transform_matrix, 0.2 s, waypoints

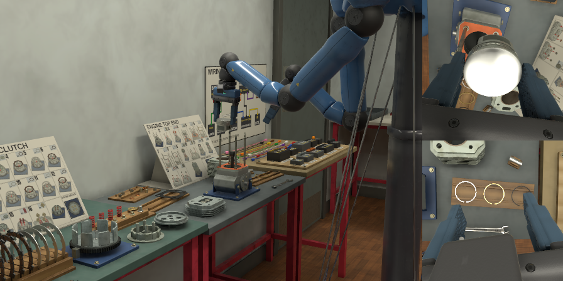R 363 -389 1065, 44 -27 -86, -26 -95 17, 70. L 534 -142 1084, 8 -5 -100, 92 -38 9, 62. Base. Camera 350 1913 1349, 11 -98 -17, -99 -11 0
right matrix: 0.860 -0.259 0.439 0.363 -0.147 -0.951 -0.273 -0.389 0.488 0.170 -0.856 1.065; gripper: 0.070
left matrix: 0.386 0.919 0.077 0.534 0.922 -0.383 -0.052 -0.142 -0.019 0.092 -0.996 1.084; gripper: 0.062
base: 0.000 0.000 0.000

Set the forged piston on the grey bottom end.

right matrix: 0.862 -0.256 0.437 0.363 -0.148 -0.953 -0.264 -0.389 0.484 0.163 -0.860 1.065
left matrix: 0.389 0.918 0.079 0.513 0.921 -0.386 -0.056 -0.173 -0.021 0.094 -0.995 1.083; gripper: 0.052
